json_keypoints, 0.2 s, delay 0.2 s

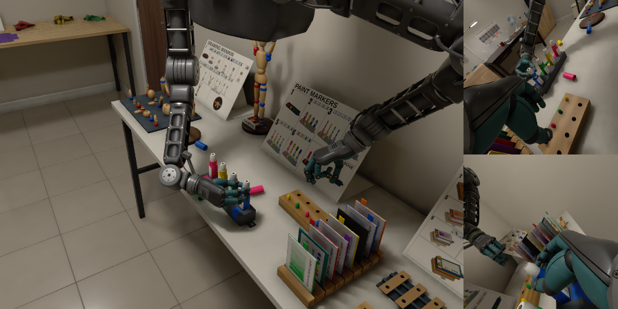R 85 113 917, -90 40 -15, 40 91 4, 19, tips 15 28 124, 23 60 125, 6 62 125, -10 43 56. L -79 272 962, 0 0 -100, -70 71 0, 40, tips 15 -19 125, 24 -75 125, 7 -74 125, -10 -40 66. Base. Camera 683 706 1585, -57 -62 -54, -74 67 1
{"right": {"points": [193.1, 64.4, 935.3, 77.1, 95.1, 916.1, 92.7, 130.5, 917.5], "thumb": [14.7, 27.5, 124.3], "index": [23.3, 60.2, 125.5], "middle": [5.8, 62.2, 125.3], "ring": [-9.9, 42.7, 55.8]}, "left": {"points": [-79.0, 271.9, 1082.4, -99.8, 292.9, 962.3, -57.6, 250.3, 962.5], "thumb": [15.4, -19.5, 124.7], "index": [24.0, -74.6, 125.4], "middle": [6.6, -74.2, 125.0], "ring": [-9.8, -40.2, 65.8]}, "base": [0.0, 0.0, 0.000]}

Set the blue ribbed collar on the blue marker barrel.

{"right": {"points": [197.6, 63.3, 919.9, 83.3, 101.4, 915.1, 93.1, 123.4, 915.9], "thumb": [15.5, 45.5, 119.3], "index": [21.9, 52.0, 122.3], "middle": [5.5, 52.9, 121.5], "ring": [-9.9, 42.7, 55.7]}, "left": {"points": [-78.9, 272.0, 1082.4, -99.7, 293.0, 962.3, -57.4, 250.2, 962.6], "index": [24.1, -74.9, 125.4], "middle": [6.6, -74.3, 125.0], "ring": [-9.8, -40.2, 65.9]}}
